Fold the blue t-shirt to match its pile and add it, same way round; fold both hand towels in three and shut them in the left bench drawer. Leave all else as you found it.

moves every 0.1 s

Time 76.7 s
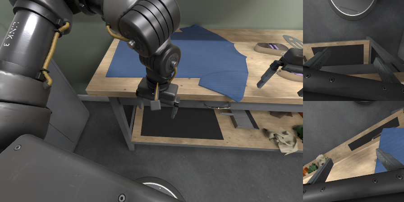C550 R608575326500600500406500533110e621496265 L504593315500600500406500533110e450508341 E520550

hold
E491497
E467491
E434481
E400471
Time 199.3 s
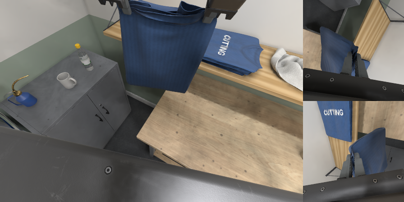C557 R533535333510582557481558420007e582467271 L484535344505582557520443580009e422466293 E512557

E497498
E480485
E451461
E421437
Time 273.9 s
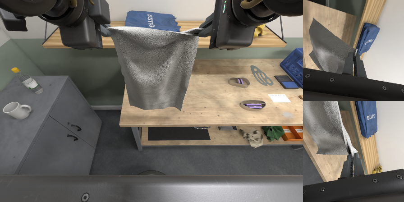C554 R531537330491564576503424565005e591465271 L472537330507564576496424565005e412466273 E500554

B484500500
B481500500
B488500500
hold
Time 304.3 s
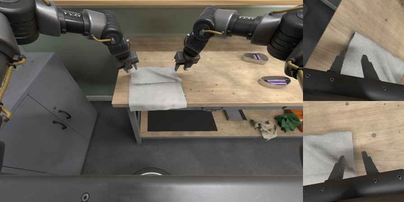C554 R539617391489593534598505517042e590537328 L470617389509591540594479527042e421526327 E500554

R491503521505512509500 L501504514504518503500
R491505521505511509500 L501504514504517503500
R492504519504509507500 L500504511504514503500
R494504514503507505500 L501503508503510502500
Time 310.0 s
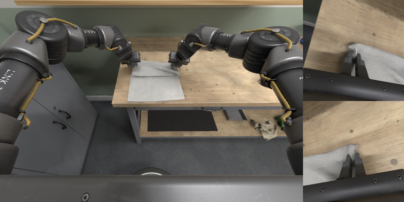C554 R533627413485583553599517500009e581550331 L472626414515583553599483500010e428544331 E500554

R501501512503500500500 L500502514503499500500
R501501508502500500500 L500501509
hold
L499500501
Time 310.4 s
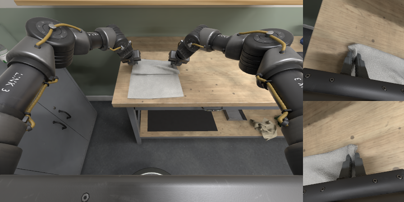C554 R533627417485582555598518501009e579552331 L473627418514582556599483500010e431546331 E500554

hold
hold
R502500500500500500535 L498500500501500500534
R503500500 L497500500
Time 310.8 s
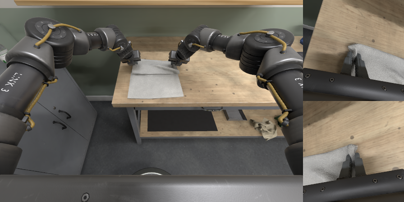C554 R533627417485582555598518501013e580552331 L472627418514581556598483500016e430546331 E500554

R505500500 L495500500500499500500
R505500500 L495500500
R505500500 L495500500
R503500500 L497499500
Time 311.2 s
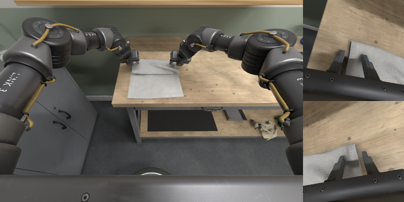C554 R535627417485582555598518501044e581552331 L470627418514582556598483501044e428546331 E500554

L498499500
hold
hold
hold
R503490498500500499500 L498490498500500501500
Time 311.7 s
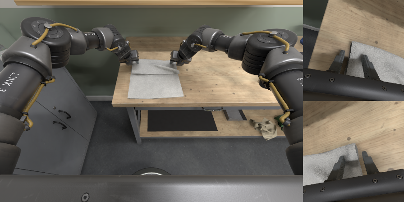C554 R535627417485582555598518501044e581552331 L470627418514582556598483501044e428546331 E500554

R506480496499500497500 L496480497499500502500
R506475494498497495500 L495476494497497501500
R504478490497493493500 L495479490496494500500
R502483487497488492500 L497484487495490498500
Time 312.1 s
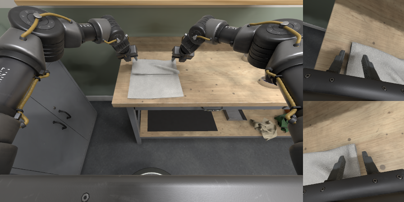C554 R537619415488584553599511505044e583545331 L468619415511584554599484505044e427540330 E500554

R501489485496485491500 L499488485494486496500
R500492482496484491500 L501492482493485495500
R500492480496484490500 L502492480493485495500
R500494477496484490500 L502493478493485494500
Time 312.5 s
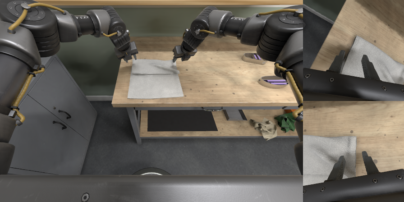C554 R538615407488588546596499527044e584538330 L468615408506588548594479527044e426536329 E500554

R499494476496483490500 L502494476493485494500
R500496476496483490500 L502496475493485495500
R500496476496484491500e500482497 L502497475493485495500
R500497475495484491500e499483497 L503498474493485495500
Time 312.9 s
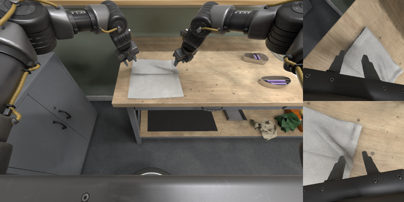C554 R538613398491592539586488549044e585531328 L469613398504591541584475548044e424534329 E500554

R500498474495484490500 L503498473493485495500
R499499474496484490500 L503499472493485495500
R499499475496484491500 L502500473493484495500
R499500475495483492500 L502501474493484495500e496498499
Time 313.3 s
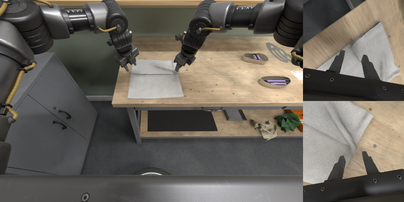C554 R538612387495595532570480569044e585526327 L470612387503594533569474568044e421534329 E500554

R499501475495482494500 L503502474494483496500e500494499
R499503475495482495500 L503503473494482497500e502489498
R499504474495482496500 L503503471494482497500e504487498
R499505474495482496500 L503505471494482497500e503485497
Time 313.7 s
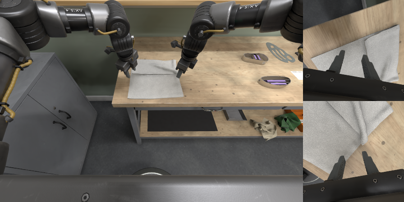C554 R537614376496597525548480586044e587523326 L471613376501597525548477585044e421530328 E500554

R498506474495482495500 L502506471494482497500e502490498
R497508473495482495500 L502508470494482497500e500496499
R497509473495482495500 L502509469494481497500e500496499
R498509473495482495500 L502509469494482497500e498498499
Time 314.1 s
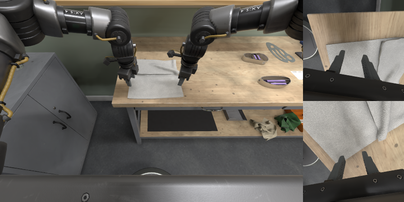C554 R537617365497598517523484596044e587522325 L473617363499598518523483596044e422527327 E500554

R498509473495482496500 L503509469495482497500
R498509477496486497500 L503509474495485498500
R498507484497490497500 L502507481496490498500
R499504491498494498500 L501504490498495499500
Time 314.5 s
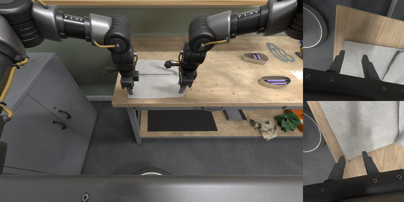C554 R536620356500599512501488599044e586522326 L474620353500599511501489599044e420529328 E500554

R500501497
hold
hold
R501503499500501500494 L500503500500500500494
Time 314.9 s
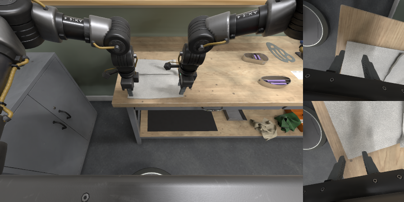C554 R536620355500599511499489599044e585522326 L474620352500599511500489599044e420529327 E500554

R501506499 L499507499
R501511499499500500500 L499511499499500500500
R501513498 L499513499
R502515498499500500500 L499514498499500500500
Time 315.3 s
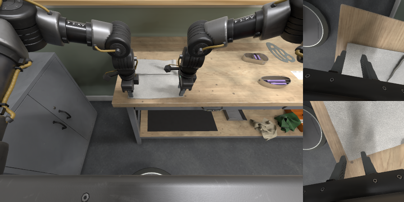C554 R537624355500600510499490600038e586524327 L474624351500600510500490600038e420532328 E500554

R502514498 L498514498
R502512498 L498511498
R501508498 L499509499
L500505499
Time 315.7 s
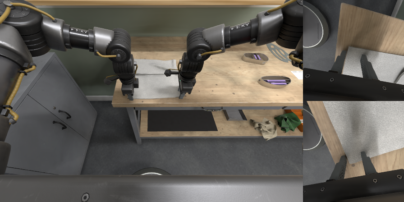C554 R537629354500600509500491600038e586528327 L473629351500600509500491600038e420535329 E500554

R500502500499500500500
hold
R500500500
R500500500500500500493 L500500500499500500493
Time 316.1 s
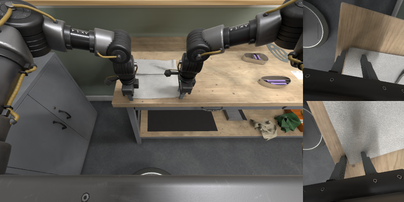C554 R537630354500600508500492600038e586528328 L473629351500600509500491600038e420536329 E500554

R500500501 L500500501
R500501502 L500501502
R500501502500500500493 L500501503500500500493
R500501503 L500501503
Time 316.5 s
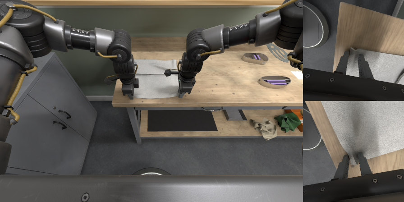C554 R537630355500600509500491600024e585528328 L473630352500600509500491600024e420536329 E500554

R500501503500500500493 L500501503500500500493
R500501504 L500501504
R500501503500500500493 L500501503500500500494
R500501503 L499501503
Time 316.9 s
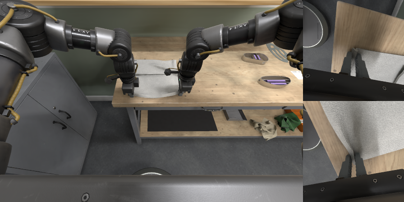C554 R537629356500600509500491600010e585529328 L473629353500600509500491600011e421536329 E500554

R500501502500500500497 L499501502500500500496
hold
R500502501500500500497 L500502501500500500497
hold
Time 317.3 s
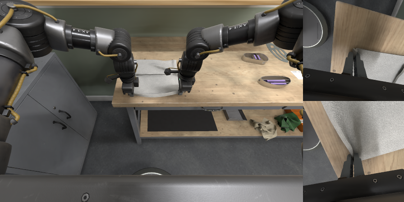C554 R537629357500600509500491600005e585529328 L473629353500600509500491600005e421536329 E500554

hold
hold
hold
R500494502 L500494503501500500500
R500485505501500500500 L500485506
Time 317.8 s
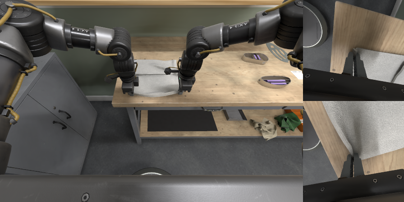C554 R537628357500600509500491600005e585528328 L473628354500600510500490600005e420535329 E500554

R500476509503500500500 L499476511503500500500e498480496
R500471512504500500500e500478494 L499471514504500500500
R500470517504500500500 L500470519504500500500
R500472521505500500500 L500472523504500499500
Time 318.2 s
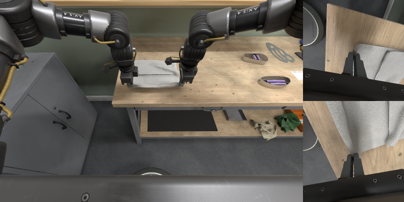C554 R537617363500599514500486599005e585521326 L473617361500599514500486599005e421528328 E500554

R499477526505500501500 L499477528505500499500
R499479530505500501500 L499479532505500499500
R499484532505500500500 L500485534505500500500
R499489532505500500500 L500489535505500500500
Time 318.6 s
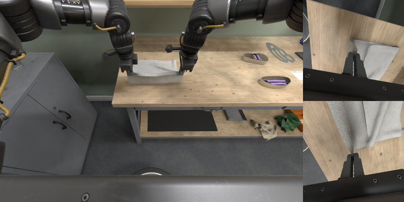C554 R537609375499598521500479598005e583517325 L472609374501598521500479598005e423524327 E500554

R499493534505500500500 L500493536505500500500
R499495535505500501500 L500495537505500499500
R499498535505500501500 L500498537505500499500
R499500535505500500500 L500499537505500499500
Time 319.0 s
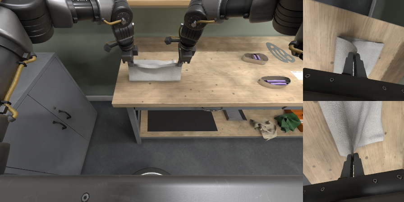C554 R536607389498596527500473596005e577519326 L472607389502596526500474596005e429525327 E500554

R500504534505500500500 L499504536505500500500
R499509534505500500500 L500509536506500500500
R499514533505500500500 L500514535506500500500
R499517531506500500500e486526507 L500517534506500500500
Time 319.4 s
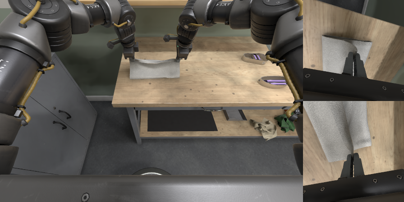C554 R536611403498595532500468595005e569526329 L472611404502594533500467594005e437532329 E500554

R499520528506500500500e489529506 L499521531506500500500
R500521525506500501500e489528506 L500522527506500499500
R500519520505500501500 L501520521505500499500
R500515513504500500500 L500516515504500500500
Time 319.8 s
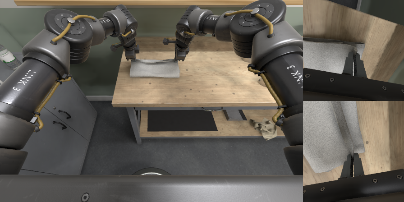C554 R536619413497592539500461592005e564537331 L472619414503592539499461592005e445542330 E500554

R499509506 L500509508
R499503502502500500500
R500500500 L500500500501499500500
L499500499
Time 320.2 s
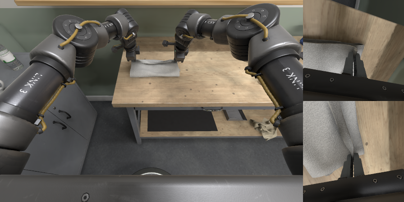C554 R535621414497591541500459591005e563539332 L472621415502591541499459591005e448545330 E500554

hold
hold
hold
hold
hold
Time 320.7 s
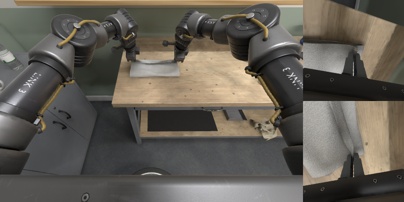C554 R535621414497591541500459591005e563539332 L471621415502591541499459591005e447545330 E500554

R501501502 L500502502
R501503504 L499504505
R501506507501500500500 L499507508501500500500
R502507509502500500500 L499507510502500500500
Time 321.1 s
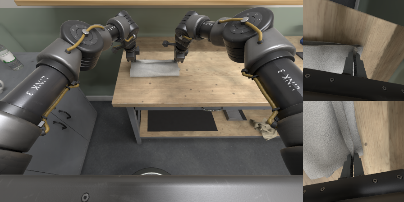C554 R536623416497591541500459591005e562541332 L471623417503591541499459591005e450548330 E500554

R501506508 L499506509e512512497
R501505506 L499504507
L499502504501500500500
hold
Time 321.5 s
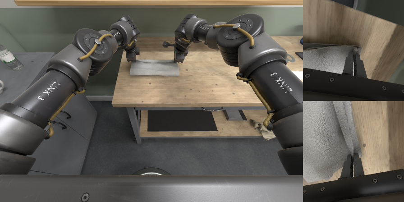C554 R536624418497591542500458591005e559545332 L471624420503591542499458591005e455552329 E500554

hold
L500499500
hold
hold
R500500501500500500517 L500500500500500500517
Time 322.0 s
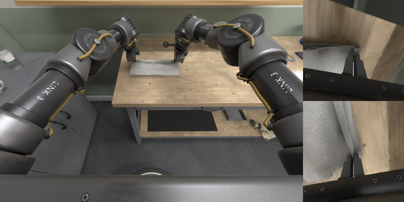C554 R536624418497591542500458591005e560544332 L471624420503591542499458591005e455552329 E500554

R500500501501500500500 L500499501
R500499501 L500499502501500500500
R500498502501500500500
R500498502501500500500 L500499501501500500500
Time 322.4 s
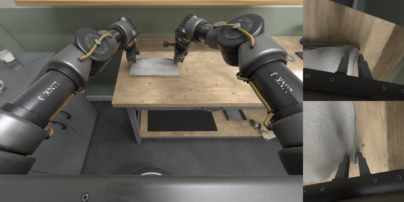C554 R536624419497590543500457590022e560544332 L471624420503590543499457590022e455552329 E500554

L500499501501500500500
hold
hold
R500499505503500500500 L500499504503500500500
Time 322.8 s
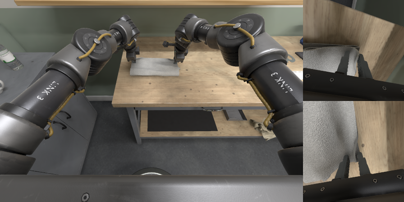C554 R536624419497590544500456590022e560544332 L471624421503590544499456590022e455552329 E500554

R500499511506500500500 L500498509505500499500
R500499517508500501500 L500498516508500499500
R500498522511500501500 L500499521511500499500
R500499522512500501500 L500499523512500499500
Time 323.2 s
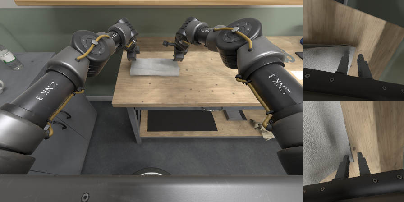C554 R536623427496584555501445584022e560547332 L471623428504584555498445584022e453554329 E500554

R501498519512500501500 L499497520512500499500
R501491513510500501500e512503500 L500492513510500499500
R502485507507500500500e515497500 L499484507508500499500
R502482503505500500500e516494499 L498482503505500500500
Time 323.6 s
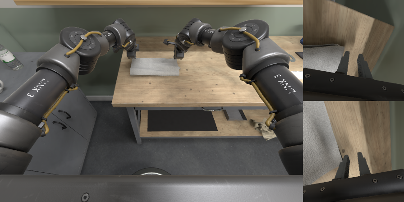C554 R537619432495576565501435576022e564548332 L470619433504576565498435576022e447552330 E500554

R502484501504500500500 L498484501503500500500
R502491500 L500491500
L500496500501500500500
hold
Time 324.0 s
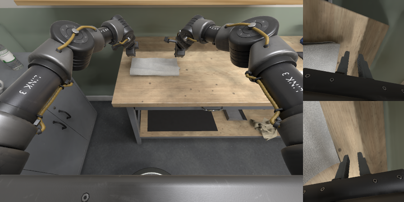C554 R537616432495574567502433574022e567546332 L470615433504574567498433574022e444548331 E500554

hold
R500499500 E497498
E481483
E452455
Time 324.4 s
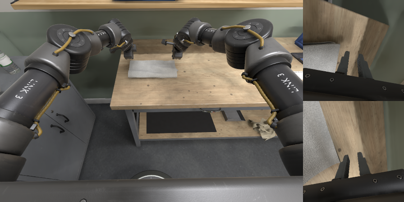C552 R529616433493574567499433574022e564546334 L462616431501574567495433574022e440549328 E498552

E421424
E400403
E398402
E419422
